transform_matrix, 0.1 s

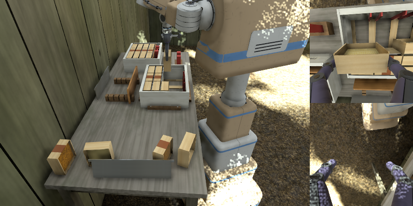R 339 -314 236, 0 0 -100, 16 99 0, 111, tips 0 -64 146, 0 64 146. L 453 206 227, 6 -3 -100, -92 39 -6, 102, tips 0 61 147, 0 -58 147. Base. Camera -711 639 728, 78 -22 -58, -30 -95 -4
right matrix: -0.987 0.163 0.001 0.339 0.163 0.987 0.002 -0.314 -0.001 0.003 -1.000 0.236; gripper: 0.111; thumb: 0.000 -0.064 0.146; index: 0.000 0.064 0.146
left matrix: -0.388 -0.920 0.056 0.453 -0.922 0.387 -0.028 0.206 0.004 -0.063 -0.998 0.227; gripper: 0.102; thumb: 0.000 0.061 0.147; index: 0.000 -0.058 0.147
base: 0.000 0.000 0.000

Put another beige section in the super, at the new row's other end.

right thumb: 0.000 -0.064 0.147
left matrix: -0.389 -0.919 0.058 0.453 -0.921 0.388 -0.027 0.207 0.002 -0.064 -0.998 0.195; gripper: 0.088; thumb: 0.000 0.046 0.148; index: 0.000 -0.036 0.148
